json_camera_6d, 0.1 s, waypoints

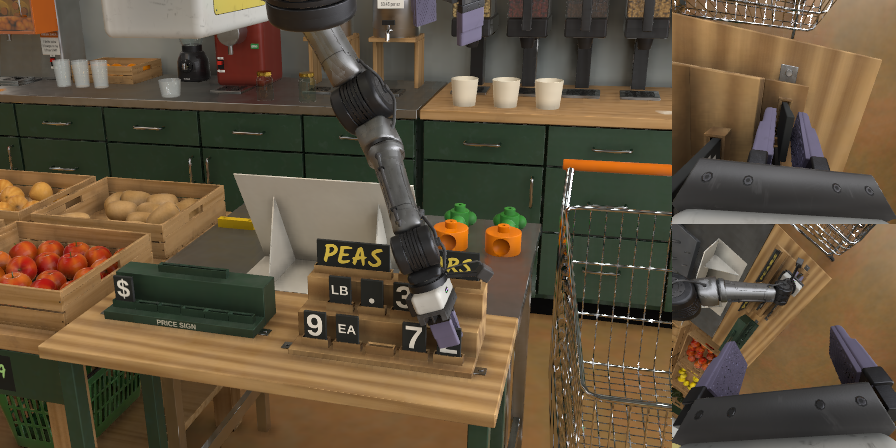R 163 -295 1175, 10 81 57, 53 45 -72, 94. L 204 202 1433, 37 91 20, -30 32 -90, 20. Camera 741, -3 -94 -34
{"right": {"position": [0.163, -0.295, 1.175], "rotation": [0.844, -0.371, 0.387, 0.528, 0.446, -0.723], "gripper": 0.094}, "left": {"position": [0.204, 0.202, 1.433], "rotation": [0.876, -0.274, -0.396, -0.304, 0.323, -0.896], "gripper": 0.020}}

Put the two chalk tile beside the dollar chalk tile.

{"right": {"position": [0.163, -0.295, 1.176], "rotation": [0.844, -0.371, 0.387, 0.527, 0.446, -0.723], "gripper": 0.094}, "left": {"position": [0.204, 0.202, 1.432], "rotation": [0.878, -0.269, -0.397, -0.304, 0.328, -0.894], "gripper": 0.000}}
